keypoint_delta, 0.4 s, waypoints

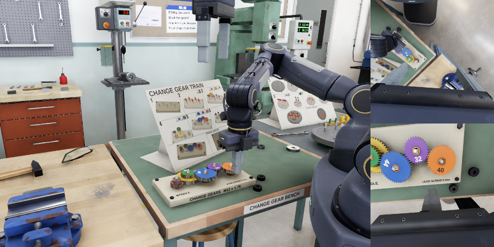R 158 375 778, 1 100 0, 89 -1 45, 0. L 60 32 600, 0 100 0, -42 0 -91, 110. Base. Camera 449, 0 29 96, 100 -1 0

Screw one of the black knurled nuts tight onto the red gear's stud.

R571520509474499466521500535 L501500501501499499501499499 B500500500
